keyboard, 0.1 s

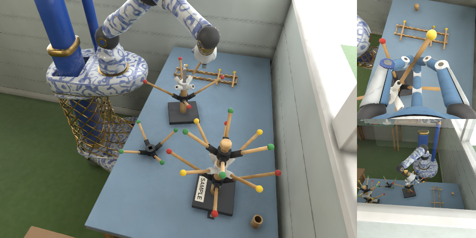R 115 574 931, 4 74 67, 85 33 -41, 4, tips 0 -15 146, 6 5 144, -5 5 145. Base. Camera 819, 1 71 70, 100 -1 0

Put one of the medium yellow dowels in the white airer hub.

> a2 f2 s1 i1 x3
